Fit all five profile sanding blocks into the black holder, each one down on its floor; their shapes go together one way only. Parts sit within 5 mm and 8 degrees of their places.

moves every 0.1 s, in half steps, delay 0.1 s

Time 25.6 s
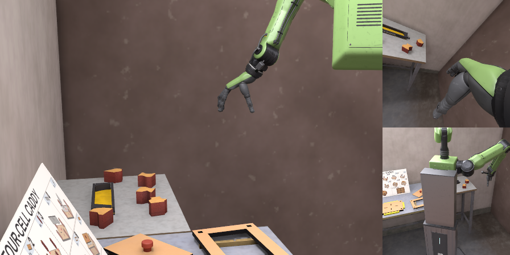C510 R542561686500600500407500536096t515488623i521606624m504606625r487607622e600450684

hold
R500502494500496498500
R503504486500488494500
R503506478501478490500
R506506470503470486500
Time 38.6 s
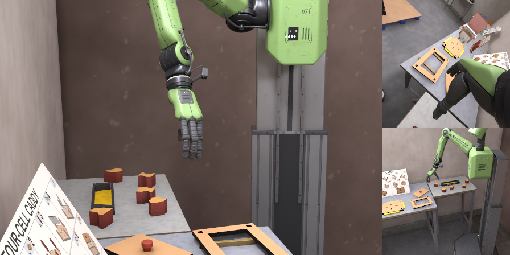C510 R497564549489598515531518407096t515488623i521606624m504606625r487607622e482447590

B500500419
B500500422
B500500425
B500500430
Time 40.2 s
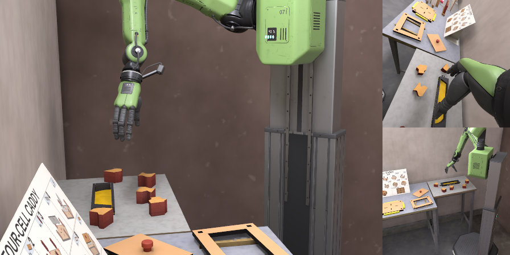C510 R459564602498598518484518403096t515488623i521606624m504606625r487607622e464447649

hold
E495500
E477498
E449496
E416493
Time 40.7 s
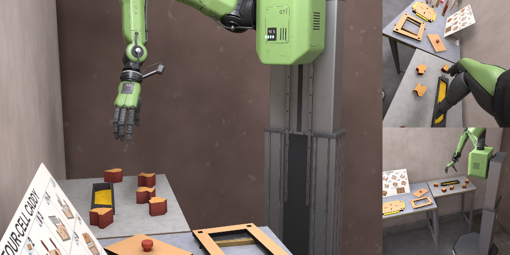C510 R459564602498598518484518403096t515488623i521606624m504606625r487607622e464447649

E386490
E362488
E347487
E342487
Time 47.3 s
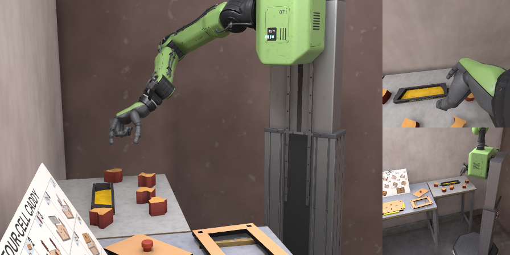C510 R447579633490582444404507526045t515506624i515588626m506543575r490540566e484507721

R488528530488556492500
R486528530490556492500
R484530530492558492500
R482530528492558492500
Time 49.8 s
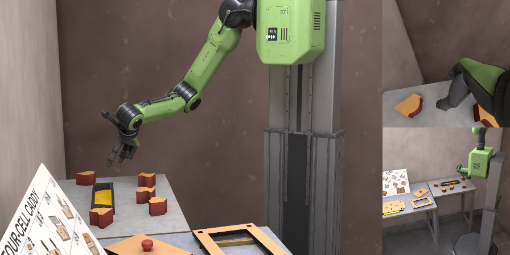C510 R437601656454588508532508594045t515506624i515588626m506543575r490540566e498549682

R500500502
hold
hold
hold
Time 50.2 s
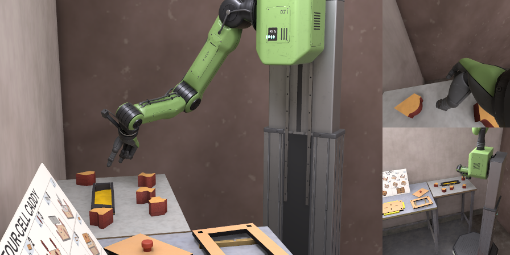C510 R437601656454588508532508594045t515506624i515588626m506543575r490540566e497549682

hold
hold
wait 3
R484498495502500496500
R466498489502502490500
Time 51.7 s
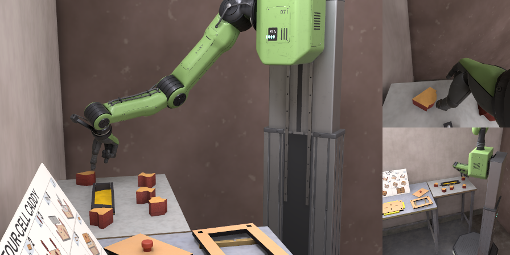C510 R424602652475596512535497594045t515506624i515588626m506543575r490540566e485543664

hold
hold
B505500498
B517500491
B532500482
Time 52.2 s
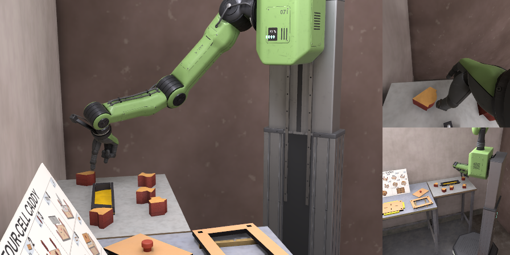C510 R423601652475596512535497593045t515506624i515588626m506543575r490540566e484543662

B540499477
R494504496 B537499479
R498502500 B523500488
R504496506
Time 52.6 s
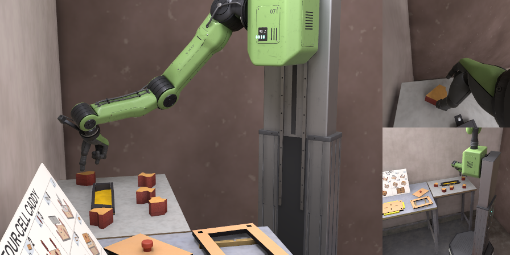C510 R415602649477596514541497591045t515506624i515588626m506543575r490540566e477543657

hold
hold
hold
hold
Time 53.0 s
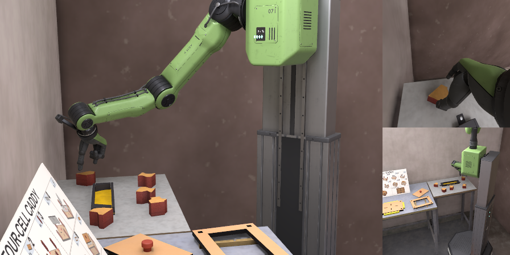C510 R415601650476596513541497591045t515506624i515588626m506543575r490540566e476543656

hold
hold
hold
R500508502
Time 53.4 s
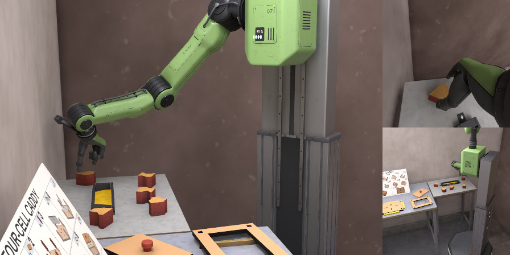C510 R414602649476596514541497591045t515506624i515588626m506543575r490540566e476543656

R500520500498502500500
R500528500
R500528502498500500500
R500524502498500500500
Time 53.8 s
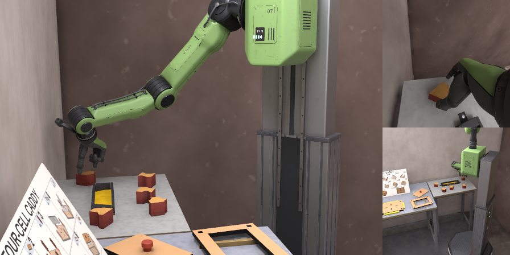C510 R414605649477596513542498591045t515506624i515588626m506543575r490540566e476543655

R500520500498500500500t500503500i500497500
R500516498498500500500t500506500m500500499r500500499
R500510498t500503500i500498500r500500499
Rt500505500i500496500
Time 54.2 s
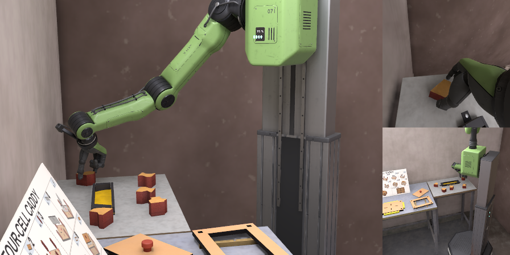C510 R414610649477597511542499591041t515508624i515585626m506543575r490540566e477543654

Rt500499500i500499500r500500501
Rt500503500i500497500r500500501
Rt500511500i500490500
Ri500489500
Rt500501500i500498500
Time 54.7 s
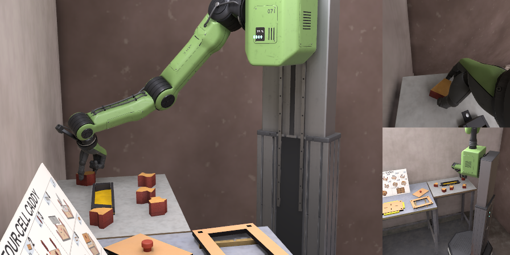C510 R414610649477597511542500591033t515514624i515580626m506543574r490540566e477543653

Rt500505499i501494499m500500499r500500498
Rt501512498i502487498m500500497r500500497
Rt501517497i502484497
Rm500500497r500500497
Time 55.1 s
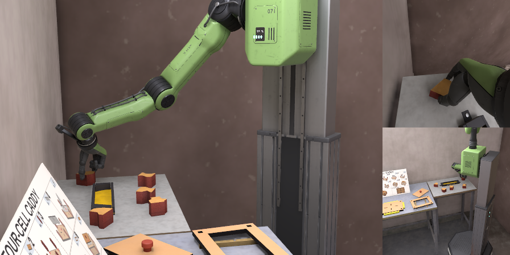C510 R414610649477597511542500591027t515518624i516576626m506544572r490540564e477543653

Rt501518497i501482497m500500497r500500497
Rm500500497
Rm500500497r500500497
Rm500500497
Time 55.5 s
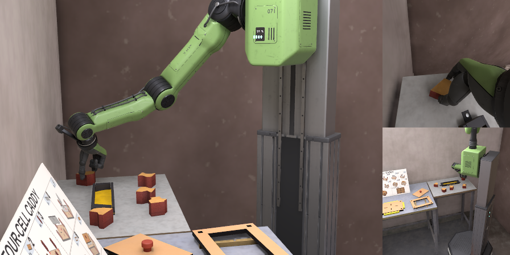C510 R414610649477597511542500591027t515518624i515576626m506544568r490540561e477543653

R502490500m500500497r500501497
R502478500502500500500
R500464500504500500500m500501497r500501498
R502452500504498502500
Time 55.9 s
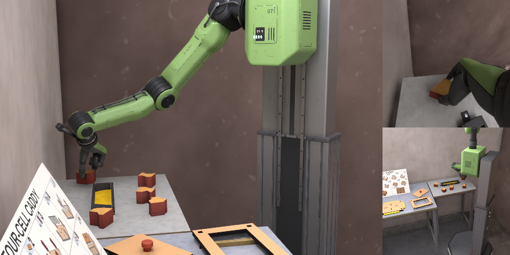C510 R414608649477596512542499591027t515518624i515576626m506544565r490541558e477543654

R502450502502488510500
R504454504500478516500r500501499
R508466508499466518500
R510476512497456520500
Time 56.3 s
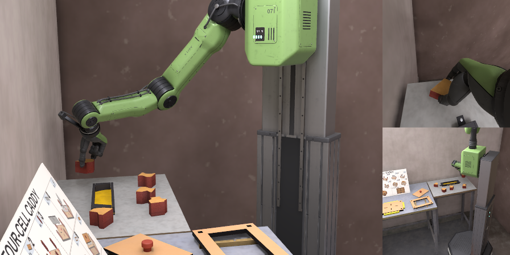C510 R414598649470595512534500594027t515518624i515576626m506545563r490542557e479544662

R514486514497450520500
R518490515499446518500
R523492517500444514500
R525494519502442510500
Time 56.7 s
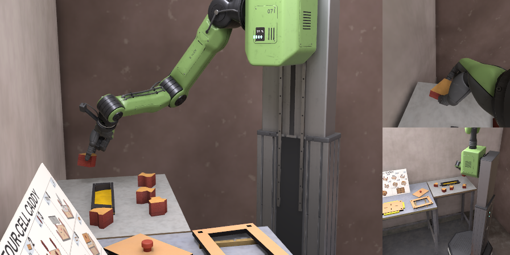C510 R416594652455589496499504600027t515518624i515576626m506545563r490543556e486544683

R527496519504442506500
R527496519506442504500
R525496517508444500500
R523496517510444498500
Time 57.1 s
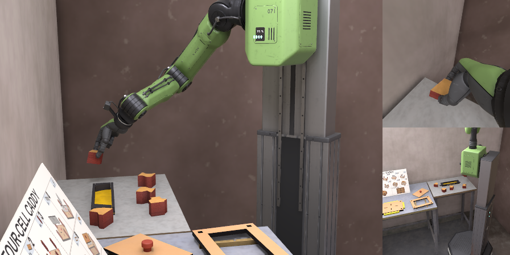C510 R422593655456587479458500591027t515518624i515576626m506545563r490543556e490532703

R520498513514444494500
R520500509516444492500
R522502503516446488500
R524506499516448486500
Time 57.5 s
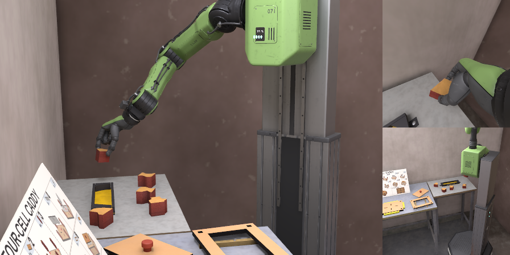C510 R427592658469591472425495565027t515518624i515576626m506545563r490543556e483512714

R522508497514456486500
R520508497512466488500
R518506497508478492500
R512504500504486494500
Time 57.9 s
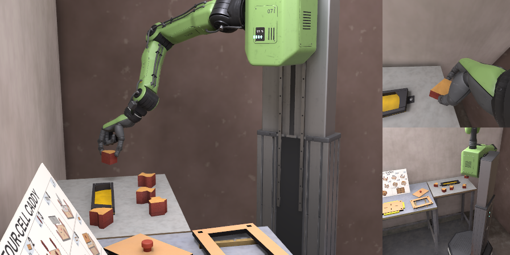C510 R432594658487596474407498537027t515518624i515576626m506545563r490543556e473496711

R506502500502494496500
hold
hold
hold
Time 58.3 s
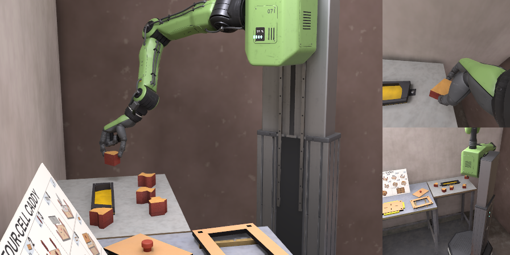C510 R433594657492597475405500531027t515518624i515576626m506545563r490543556e471494710

B500500504
B502500514
B503500530
R500500496 B505500545
B506500558
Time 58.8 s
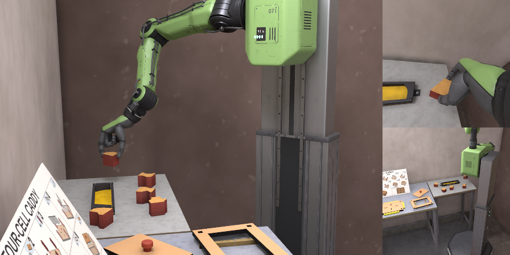C510 R433594651493597475404500527027t515518624i515576626m506545563r490543556e468494705

B507500566
R500498496500498500500 B508501571
B508501572
B507501570
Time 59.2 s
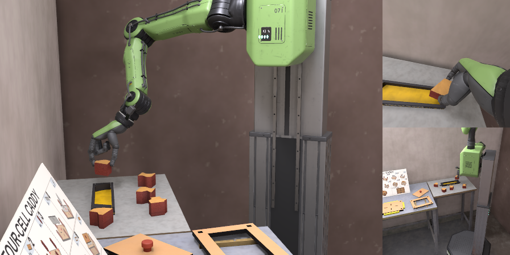C510 R432594621498597474400500508027t515518624i515576626m506545563r490543556e456494681

R502500501 B506500563
B506500554
B504500541
R499500502 B503500527
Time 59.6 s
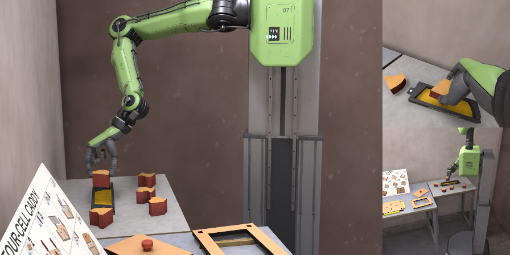C510 R437594591503597474401500489027t515518624i515576626m506545563r490543556e449493655

B501500512
R498500504500502500500
hold
hold
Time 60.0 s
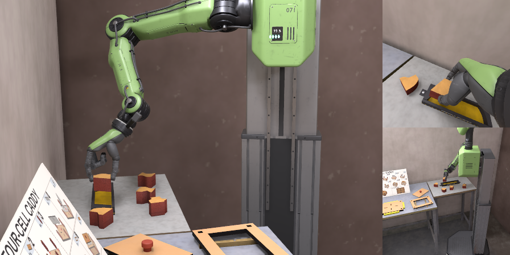C510 R439594584504597475401500485027t515518624i515576626m506545563r490543556e448493648

hold
hold
R498510499500498500500
R501520498500496500500
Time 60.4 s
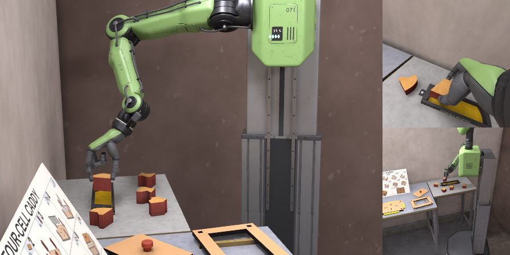C510 R438594585504597474401500485027t515518624i515576626m506545563r490543556e448493648

R503528499
R501528498500498500500
R499526497
R500520496
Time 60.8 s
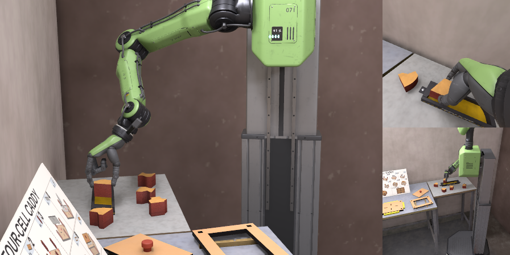C510 R439600585504597474401500483027t515518624i515576626m506545563r490543556e455506658

R501512498
R500504500
R500502500
hold
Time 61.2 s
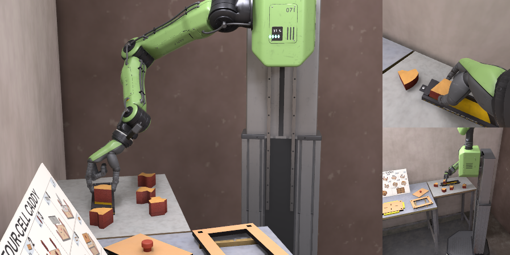C510 R439603584504597475401500483027t515518624i515576626m506545563r490543556e459511660

hold
hold
R498498499
hold
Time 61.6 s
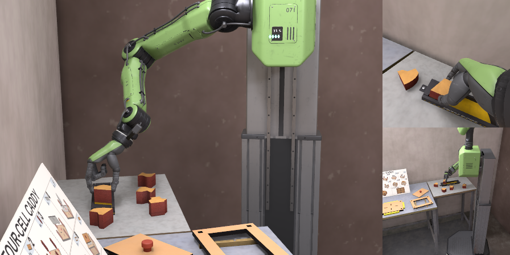C510 R439603584504597474401500483027t515518624i515576626m506545563r490543556e459512660

R498502499
R500504500
R501504498
R501504498
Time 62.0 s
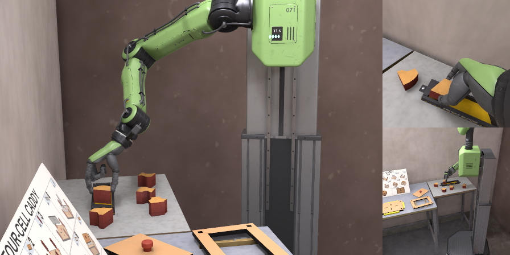C510 R438603584504597474401500483027t515518624i515576626m506545563r490543556e459512660

R500506500
R502506501
R500510500
R501514498
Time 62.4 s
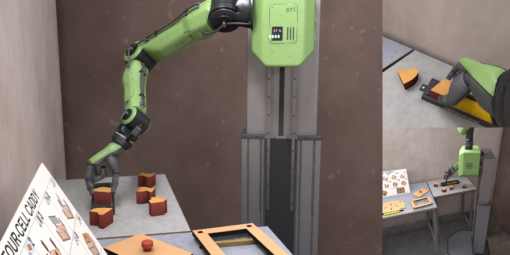C510 R438605584505597475401500483027t515518624i515576626m506545563r490543556e460514661

R501514498
R502512496
R500510496
R501508498
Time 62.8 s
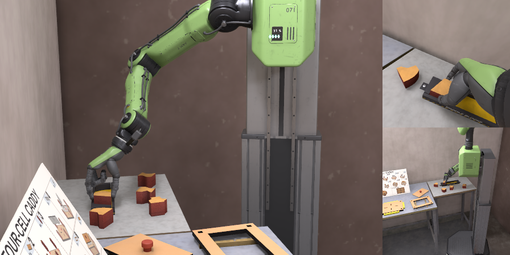C510 R438608584505597475401500483027t515518624i515576626m506545563r490543556e463519661

R501504498500500500500
R500502500
hold
hold
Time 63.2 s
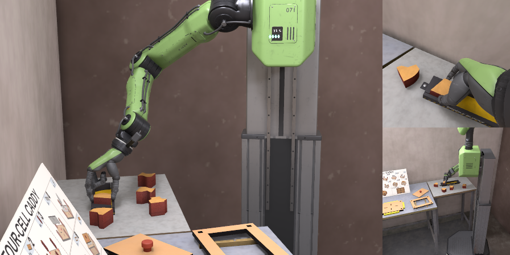C510 R438609584505597475401500483027t515518624i515576626m506545563r490543556e465521661

Rt500509499i501491499
Rt500501500i500499500
Rt500499500i500502500
Rt500498500i500503500
Rt500497500i500504500
Rt500494500i500505500m500499503r500499502
Rt500496500m500500506r500499505
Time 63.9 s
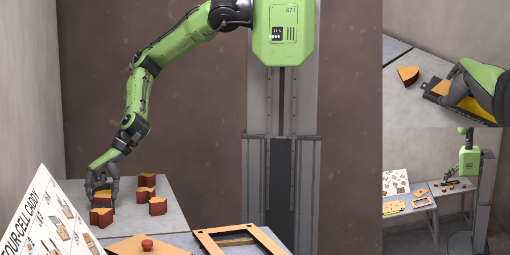C510 R438609584505597475401500483032t515515625i515579626m506545563r490543556e464520661

Rm500500506r500499505
Rm500500506r500499506
Rm500499505r500499505
R501496498502500501500t500495500i500505500m500499504r500499504
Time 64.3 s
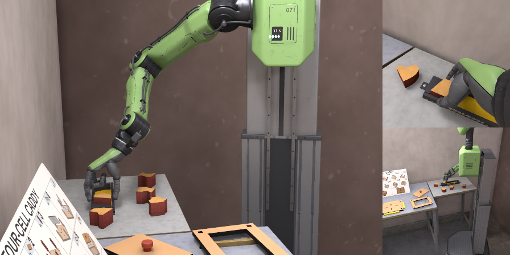C510 R438609584505597475401500483037t515511625i515583626m506544570r490541562e465520661

R503486499503502504500
R497474496502508505500
R489466490498520508500
R479468484496530509500
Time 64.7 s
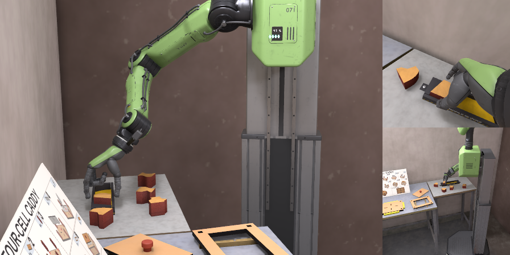C510 R438605583501597476401498487043t515507625i515588626m506543574r490540566e463519660

R472476480494534508500
R469486481493536506500
R467492485491536505500
R468494487492536503500
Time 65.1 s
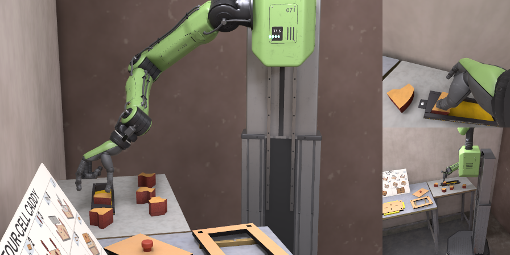C510 R432601580491596473401493509044t515507625i515588626m506543574r490540566e464524657

R472498489494536504500
R476500489495536502500
R480502491494536499500
R485504491494532499500
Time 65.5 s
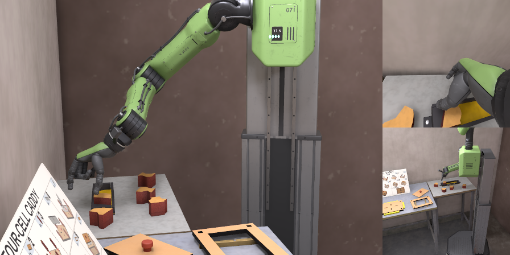C510 R426600577482594472407493535044t515507625i515588626m506543574r490540566e468532651

R491504491496526498500
R494502493498520499500
R498502495498514499500
hold
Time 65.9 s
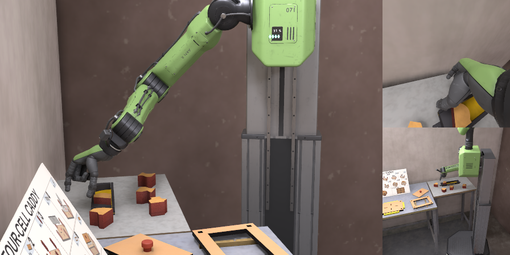C510 R424601575477594473416495555044t515507625i515588626m506543574r490540566e471538644

R500500500500502500500
hold
hold
B500500501
B496500510
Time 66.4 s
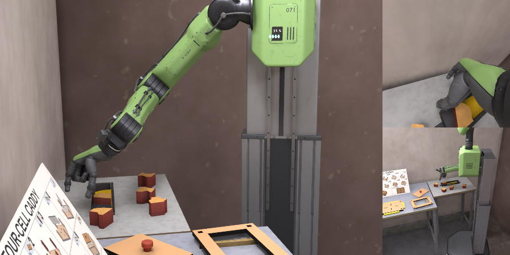C510 R423601575477593473417496556044t515507625i515588626m506543574r490540566e471538643

B488500527
R503498499 B481499546
B476499558
B476499560
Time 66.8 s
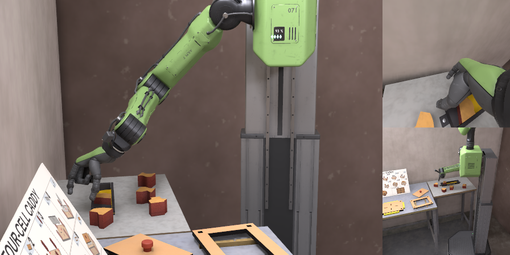C510 R429602569479594472414496550044t515507625i515588626m506543574r490540566e472539641

B478499554
B484499541
B491500521
hold
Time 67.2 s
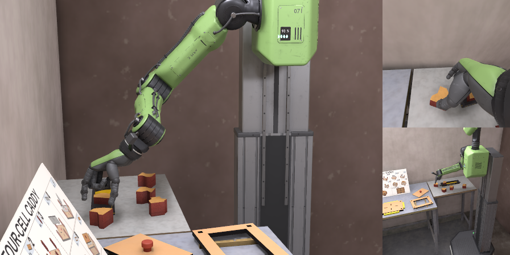C510 R442601556483593469407496536044t515507625i515588626m506543574r490540566e473539633

R499502502
hold
R500500500
hold
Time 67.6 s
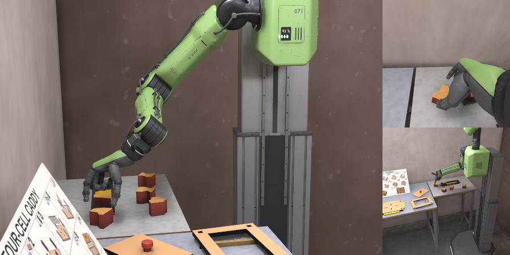C510 R442602556484594469406495535044t515507625i515588626m506543574r490540566e473538633

hold
hold
R500510500
R499520502500500497500
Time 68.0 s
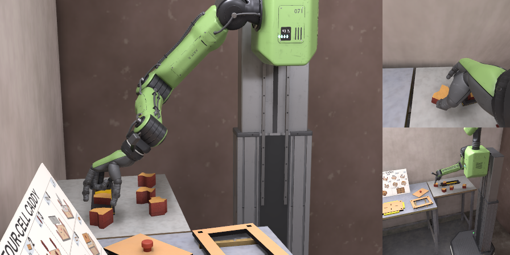C510 R442601556484593469407495535044t515507625i515588626m506543574r490540566e473538633

R499526502499500494500
R498526499
R498524499501500496500
R500520500500500497500t500503500i500498500
